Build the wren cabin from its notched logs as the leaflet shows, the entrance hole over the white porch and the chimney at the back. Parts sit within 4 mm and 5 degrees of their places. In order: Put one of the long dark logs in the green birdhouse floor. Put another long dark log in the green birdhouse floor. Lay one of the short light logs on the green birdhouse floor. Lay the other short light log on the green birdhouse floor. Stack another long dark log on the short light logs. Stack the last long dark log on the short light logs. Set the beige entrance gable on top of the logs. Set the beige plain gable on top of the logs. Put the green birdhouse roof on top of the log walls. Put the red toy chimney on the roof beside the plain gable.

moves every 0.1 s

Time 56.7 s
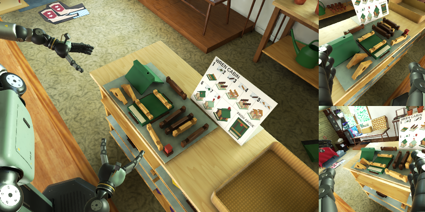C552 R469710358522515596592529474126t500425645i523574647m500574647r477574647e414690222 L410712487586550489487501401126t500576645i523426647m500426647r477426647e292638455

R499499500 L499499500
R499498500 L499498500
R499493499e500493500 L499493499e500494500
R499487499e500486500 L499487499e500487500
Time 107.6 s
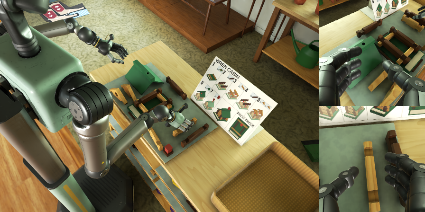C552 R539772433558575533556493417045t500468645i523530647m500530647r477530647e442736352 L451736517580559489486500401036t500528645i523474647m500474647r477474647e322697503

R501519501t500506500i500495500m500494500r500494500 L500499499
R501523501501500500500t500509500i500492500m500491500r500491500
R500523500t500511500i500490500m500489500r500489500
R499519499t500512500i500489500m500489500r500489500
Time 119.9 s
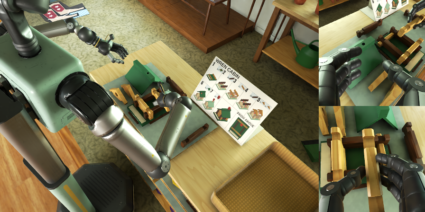C552 R506760464477574564584483551017t500483644i523515646m500517647r477516647e502717346 L451736517580559489486500401036t500528645i523474647m500474647r477474647e322697503

R507505545503497497500
R506507538502497497500
R504510530501498497500
R503513520501499498500
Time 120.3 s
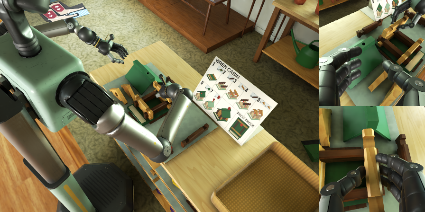C552 R509765480477573564581478554017t500483644i523515646m500517647r477516647e503719362 L452736517580559489486500401036t500528645i523474647m500474647r477474647e322696503

R501514510
R500509503
hold
hold
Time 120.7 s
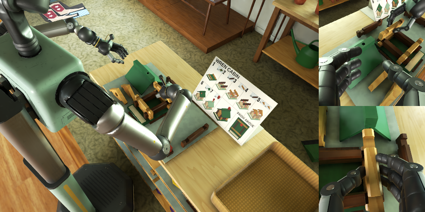C552 R509768482477573565581478554017t500483644i523515646m500517647r477516647e502720365 L451736517580559489486500401036t500528645i523474647m500474647r477474647e322696503

R500499499
R500499499501500499500
R499499499504500498500
R498501497506499497500
R498507497
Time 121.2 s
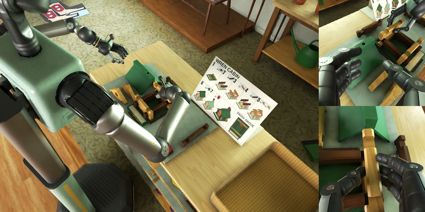C552 R509769482479570568580473553017t500483644i523515646m500517647r477516647e501721362 L451736517580559489486499401036t500528645i523474647m500474647r477474647e322696503

R499512498
R499509499
hold
R500499499
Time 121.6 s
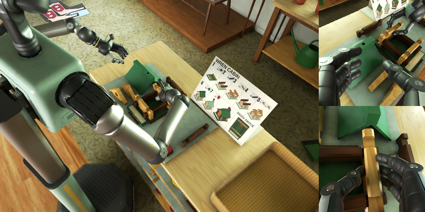C552 R509772481479570569580472553017t500483644i523515646m500517647r477516647e499722361 L451736517580559489486500401036t500528645i523474647m500474647r477474647e322697503

hold
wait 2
R500500499
R499501499
R499502499
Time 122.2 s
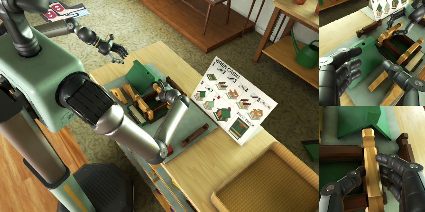C552 R509773481479570569580472553017t500483644i523515646m500517647r477516647e499722361 L451736517580559489486500401036t500528645i523474647m500474647r477474647e322696503

R499502499
R499501498
R497500497
R498500498500500501500
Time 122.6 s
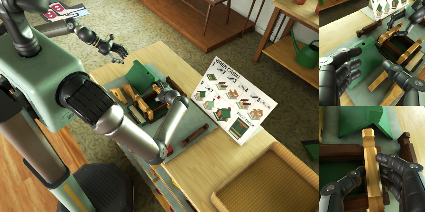C552 R508773481479570569580472553017t500483644i523515646m500517647r477516647e499722361 L451736517580559489486500401036t500528645i523474647m500474647r477474647e322696503

R500500500497500504500
R501501500495500507500
R501501501494500508500
R501502501495500507500
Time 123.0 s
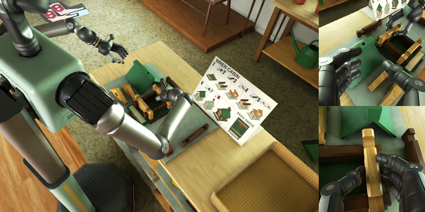C552 R509774481472572564582484554017t500483644i523515646m500517647r477516647e501720366 L452736517580559489486500401036t500528645i523474647m500474647r477474647e322697503

R501502500496500505500
R501501499498500503500
hold
R500499499
hold
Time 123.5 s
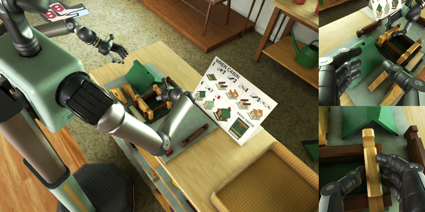C552 R509775481469572562583489555017t500483644i523515646m500517647r477516647e502719369 L451736517580559489486500401036t500528645i523474647m500474647r477474647e322696503

hold
R500500499t500508497i500496499m500494498r500494498
R500501499t500501500i500499500m500499500r500499500
Rt500499500i500501500m500501500r500501500
R500500499
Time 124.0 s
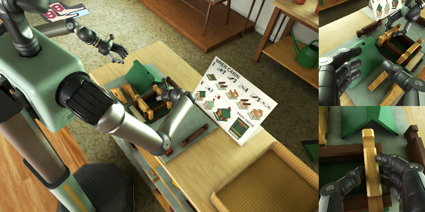C552 R509776482469573562583489555019t500481645i523516646m500518647r477517647e502719369 L451736517580559489486500401036t500528645i523474647m500474647r477474647e322696503

Rt500500499i500501500m500501500r500501500
R500498499t500500499i500502500m500501500r500501500
R500496499t500496500i500506500m500505500r500505500
R500493499t500490500i500509500m500508500r500509500
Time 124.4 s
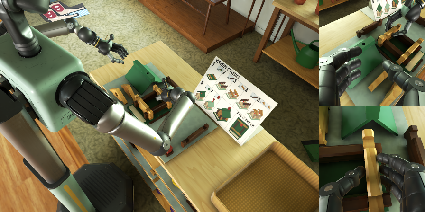C552 R509775482469573562583489555023t500479644i523519646m500520647r477519647e503719369 L451736517580559489486500401036t500528645i523474647m500474647r477474647e322696503

R499486499t500488500i500511500m500510499r500511499
R500478500t500491500i500509500r500509499
R507474506m500505500
R515475514499500501500
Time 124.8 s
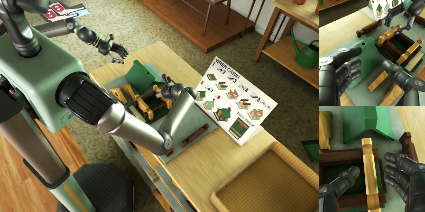C552 R510767483470573562583488555043t500469645i523530646m500529646r477530646e505718370 L451736517580559489486500401036t500528645i523474647m500474647r477474647e322696503

R523484525498501501500
R529496532497501501500
R531504533497501501500
R529507530498502501500
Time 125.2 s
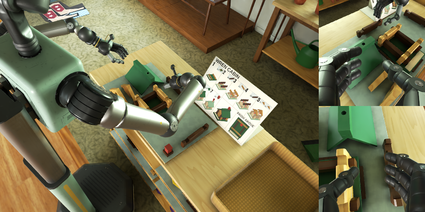C552 R521764494469574560584492554044t500468645i523530646m500530647r477530646e511708388 L452736517580559489486500401036t500528645i523474647m500474647r477474647e322697503

R523511524498502501500
R519513519
R513515512
R507515506499501499500
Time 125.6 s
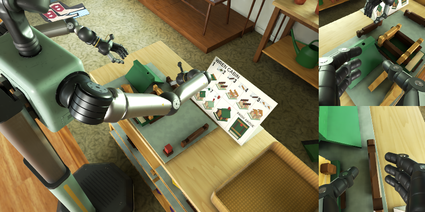C552 R531769505469575559585494553044t500468645i523531646m500530647r477531646e512697405 L451736517580559489486500401036t500528645i523474647m500474647r477474647e322696503

R502509502
R500502499
hold
hold
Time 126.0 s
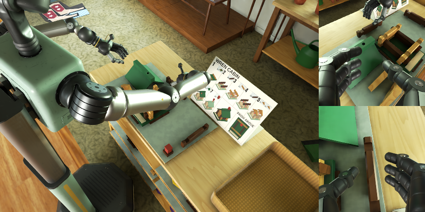C552 R532773506470575558585494552044t500468645i523531646m500530647r477531646e511695409 L451736517580559489486500401036t500528645i523474647m500474647r477474647e322696503

hold
hold
R498498498
R498498497
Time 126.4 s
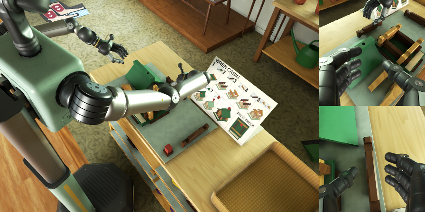C552 R532773506470576558585494552044t500468645i523531646m500530647r477531646e511695408 L451736517580559489486499401036t500528645i523474647m500474647r477474647e322696503

hold
hold
R498498498
hold
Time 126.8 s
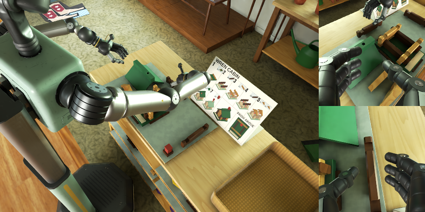C552 R532773506470575558585494552044t500468645i523531646m500530647r477531646e511695408 L451736517580559489486500401036t500528645i523474647m500474647r477474647e322696503

R499504498t500503500i500497500m500496500r500497500
R499513499t500507500i500493500m500493500r500494500
R498517500t500510500i500490500m500490500r500491500
R498513500500501499500t500511500i500489500m500489500r500489500
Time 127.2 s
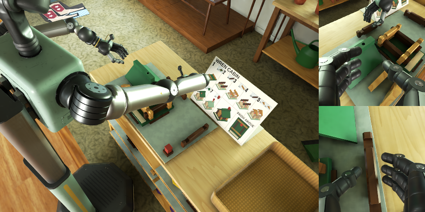C552 R532778506470575558585494552033t500473645i523525646m500524647r477525646e509691415 L452736517580559489486500401036t500528645i523474647m500474647r477474647e322696503

R499508498t500511500i500489500m500493500r500489500
R500507496t500505500i500495500m500495500r500496500
R500505496t500505500i500496500m500496500r500496500e498499503 Le501499502
R499508496t500503499r500499500e495497504
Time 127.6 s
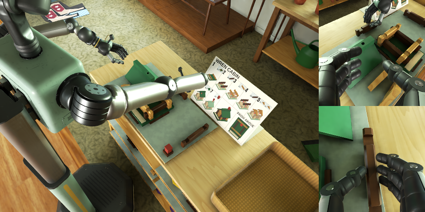C552 R534780507473576559586492550016t500482645i523515647m500516647r477517646e508690418 L451736517580559489486500401036t500528645i523474647m500474647r477474647e322697504

R494514495t500505498i500498499m500497499r500497499
R491521492499498502500t500505498i500497499m500497499r500497499
Rt500506498m500493498
Rt500507498r500495499
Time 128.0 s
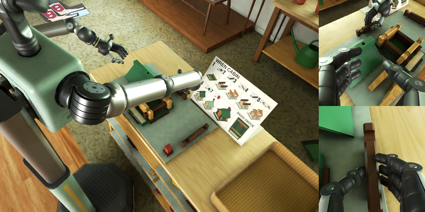C552 R532785506470575559585493552018t500482644i523514646m500518647r477517647e505690419 L451736517580559489486500401036t500528645i523474647m500474647r477474647e322696504

Rt500508498i500497500m500492498
Rt500509497i500497499m500492497
R498503496t500505498i500498499m500495498r500497499
R499504495498502501500t500501500i500500499m500499500r500499500e502503496
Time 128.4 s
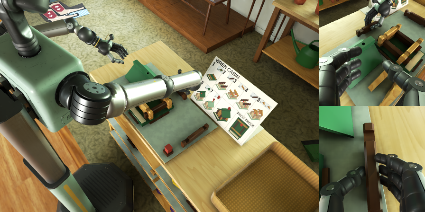C552 R533785506470575559585493552018t500482645i523514645m500517647r477517647e505690419 L451736517580559489486500401036t500528645i523474647m500474647r477474647e322696504

R499504495498503501500t500499500i500501500m500501500r500501500
R499505495499503500500m500501500r500501500
Rt500499500i500501501m500502500r500501500
R498502496i500501500r500502500e499502500
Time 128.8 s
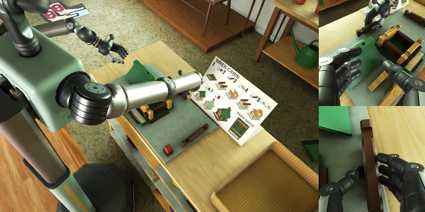C552 R533787506472576559587494549022t500479645i523517646m500519647r477518647e507691417 L451736517580559489486500401036t500528645i523474647m500474647r477474647e322696504

Rt500497499i500503500m500505500r500505500e497501501
Rt500495499i500506500m500505500r500507500
Ri500506500r500508500
Rt500498500m500501499
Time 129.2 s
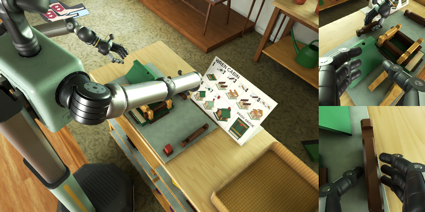C552 R533787506472576558587494549030t500475644i523522646m500524647r477524646e507691417 L451736517580559489486500401036t500528645i523474647m500474647r477474647e322696504

Rr500503501
R498498497r500499501
Rm500499500r500500501
R498496497t500503501i500496501m500496501r500496500
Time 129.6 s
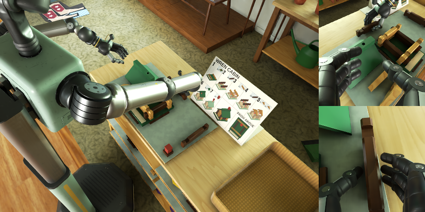C552 R533787505472576558587494549030t500475644i523523646m500523646r477525647e507691417 L451736517580559489486500401036t500528645i523474647m500474647r477474647e322696504

R498494497501500500500t500504500i500493500m500496500r500494499
R499495497t500504500i500496500m500495500
Rt500505500i500495500m500494500r500495500
Rt500505500i500495500m500495500r500496500
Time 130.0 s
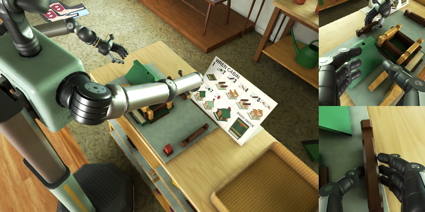C552 R533786505472576559587494549020t500480645i523518647m500517647r477519646e508691415 L451736517580559489486500401036t500528645i523474647m500474647r477474647e322696504

Ri500496500m500499500r500496500
Rt500503499i500499500m500497499r500499500
Rt500511495i500495498m500493497r500495498
Rt500519491i500491496m500489495r500491496
Rt500520491i500490496m500488496
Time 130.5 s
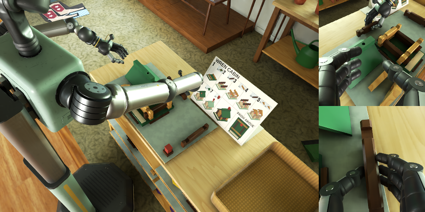C552 R533786505472576559587494549017t500482644i523516647m500516646r477517646e508691415 L451736517580559489486500401036t500528645i523474647m500474647r477474647e322696504

R498497497t500520491i500489496m500488496r500490497
Rt500521491m500487496r500490497
R498497497
Rm500487495r500490496
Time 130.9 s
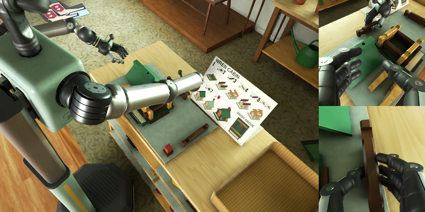C552 R533786505472576559587494549016t500482644i523516646m500516647r477517646e509691414 L451736517580559489486500401036t500528645i523474647m500474647r477474647e322696504

hold
hold
R497488497
R497475497
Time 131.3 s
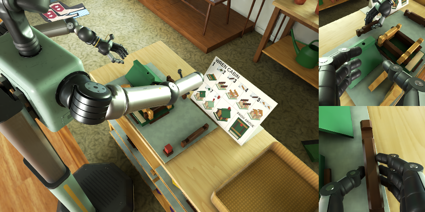C552 R532783505472576559587494549016t500482644i523516646m500516647r477516646e511692412 L451736517580559488486499401036t500528645i523474647m500474647r477474647e322696504

R499462496501501500500
R496457495501503500500
R491455494501506500500
R486456493501510499500
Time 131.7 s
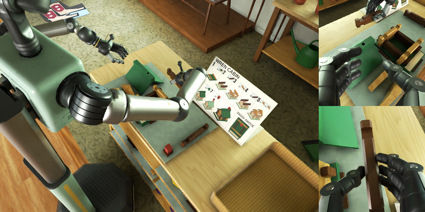C552 R530765503477576561590493542016t500482644i523516646m500516647r477516646e520694394 L452736517580559489486500401036t500528645i523474647m500474647r477474647e322696504

R483470491501514499500
R480486490501517499500
R479495490501518498500
R479498490501518498500
